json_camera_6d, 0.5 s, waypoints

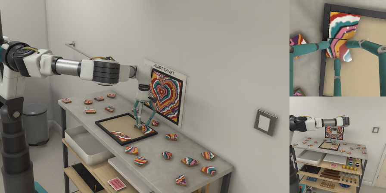R -14 150 1625, -5 92 38, -97 5 -25, 41, tips 0 -27 198, 23 13 199, -23 12 199. Base. Camera 792, 6 -92 -38
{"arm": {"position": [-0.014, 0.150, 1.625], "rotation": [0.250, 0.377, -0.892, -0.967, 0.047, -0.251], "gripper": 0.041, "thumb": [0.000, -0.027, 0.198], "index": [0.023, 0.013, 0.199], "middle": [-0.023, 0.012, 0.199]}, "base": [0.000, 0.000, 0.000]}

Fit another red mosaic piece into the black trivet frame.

{"arm": {"position": [-0.013, 0.150, 1.625], "rotation": [0.250, 0.377, -0.892, -0.967, 0.046, -0.251], "gripper": 0.055, "thumb": [0.000, -0.034, 0.200], "index": [0.029, 0.016, 0.199], "middle": [-0.029, 0.017, 0.200]}, "base": [0.000, 0.000, 0.000]}
